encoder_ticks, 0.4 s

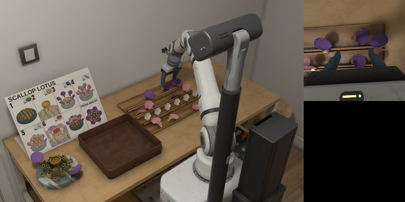R joints 29 50 76 11 41 -37, 683 -319 103, 25 1 -97, 0 -100 -1, 76. Torso joints 512. Base. Camera -575 844 1205, 62 -52 -59, -64 -77 0
2383,2619,2917,2174,2520,1628,76,512,0,0,2048

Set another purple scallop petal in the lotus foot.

2445,2710,2750,2177,2598,1586,76,512,0,0,2048
